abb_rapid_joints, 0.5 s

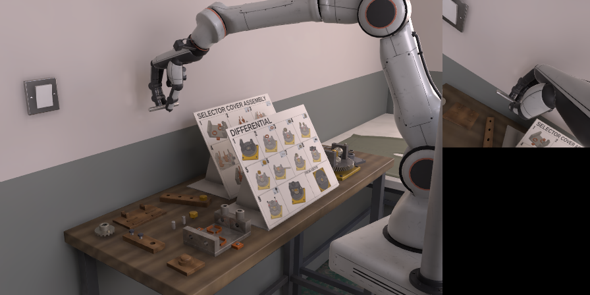R joints -26 14 84 -27 42 12, 710 302 1185, 18 5 -98, 96 22 18, 6, tips 21 51 177, 34 79 178, 9 79 178, -14 60 80, -31 60 72. Torso joints 516. Base. Camera -458 970 1457, 77 -57 -29, -60 -80 -2
MoveAbsJ [-26.4,14.1,84.3,-27.0,41.5,11.9], vmax, fine, tool0;
g_MoveTo 6.5;
Set_thumb [20.9,51.5,176.5];
Set_index [33.7,79.2,177.9];
Set_middle [8.8,79.3,177.9];
Set_ring [-14.1,60.2,80.0];
Set_little [-31.3,59.6,72.4];
Set_torso [515.5];
Set_base [0.0,0.0,0.0];

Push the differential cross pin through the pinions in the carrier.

MoveAbsJ [-14.0,6.5,92.8,-11.9,40.6,-8.7], vmax, fine, tool0;
g_MoveTo 0.0;
Set_thumb [23.0,70.8,170.2];
Set_index [31.8,69.7,174.3];
Set_middle [8.2,70.7,173.1];
Set_ring [-14.3,60.6,79.9];
Set_little [-30.8,59.6,72.3];
